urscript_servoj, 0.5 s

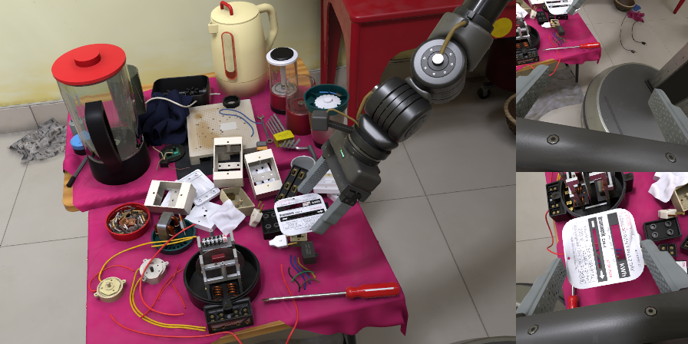R joints -29 39 -28 98 12 -23 -144, 282 -365 143, 62 6 -78, 10 -100 0, 83. L joints 59 28 -103 84 -37 33 -154, 369 46 311, -45 -74 -49, -87 50 5, 110. Torso joints 655. Camera 371 296 808, -1 -75 -66, -99 8 -9
servoj([-0.5118, 0.6812, -0.4924, 1.7086, 0.2037, -0.3933, -2.5130]) # right
rq_move(62) # right
servoj([1.0301, 0.4910, -1.7952, 1.4736, -0.6465, 0.5680, -2.6807]) # left
rq_move(0) # left
set_torso([0.655])

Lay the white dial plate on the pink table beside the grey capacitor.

servoj([-0.5828, 0.6162, -0.5422, 1.4754, 0.2927, -0.1431, -2.5353]) # right
rq_move(73) # right
servoj([1.0302, 0.4903, -1.7955, 1.4726, -0.6467, 0.5683, -2.6806]) # left
